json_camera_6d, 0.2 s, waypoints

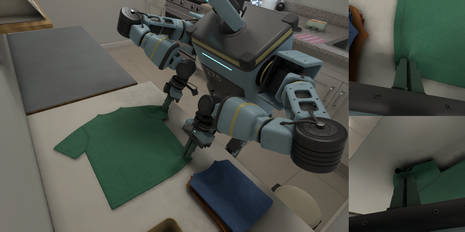R -43 -45 964, -44 71 56, 9 65 -75, 3. L 48 139 773, -36 83 43, -56 -56 61, 4. Base. Camera 626, 6 -76 -65
{"right": {"position": [-0.043, -0.045, 0.964], "rotation": [0.894, 0.281, 0.349, 0.091, 0.650, -0.755], "gripper": 0.003}, "left": {"position": [0.048, 0.139, 0.773], "rotation": [-0.743, 0.023, -0.669, -0.563, -0.562, 0.606], "gripper": 0.004}, "base": [0.000, 0.000, 0.000]}

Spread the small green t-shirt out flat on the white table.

{"right": {"position": [-0.046, -0.057, 0.951], "rotation": [0.907, 0.228, 0.355, 0.129, 0.650, -0.749], "gripper": 0.004}, "left": {"position": [0.046, 0.134, 0.767], "rotation": [-0.760, 0.063, -0.647, -0.563, -0.561, 0.607], "gripper": 0.004}, "base": [0.000, 0.000, 0.000]}
